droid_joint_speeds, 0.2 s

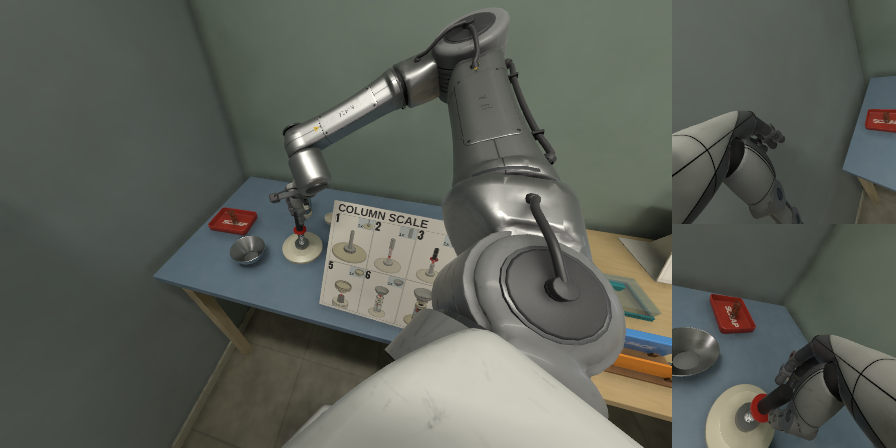R joints 102 74 -112 116 -122 55 -87, 582 -286 154, 0 1 -100, 97 -25 0, 32, tips 15 26 134, 26 75 136, 7 74 135, -11 46 63. L joints 89 63 -47 112 77 -99 65, 643 206 473, 0 0 -100, -100 0 0, 104, tips 9 10 133, 25 -112 135, 6 -113 135, -11 -113 131. Torso joints 760. Base. Head -39 44. Camera 120 -53 612, 55 -46 -70, -64 -77 0

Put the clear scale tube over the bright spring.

[0.00, 0.00, 0.00, 0.00, 0.00, 0.00, 0.00, 0.63, -0.003, 0.005, 0.001, 0.000, 0.000, 0.000, 0.000, 0.000, 0.000, 0.000, -0.001, 0.018, 0.00, 0.00, 0.00, 0.00, 0.00, 0.00, 0.00, 0.00, 0.000, 0.000, 0.000, 0.000, 0.000, 0.000, 0.000, 0.000, 0.000, 0.000, 0.000, 0.000, 0.000, 0.000, 0.000, 0.00, 0.00, 0.00]
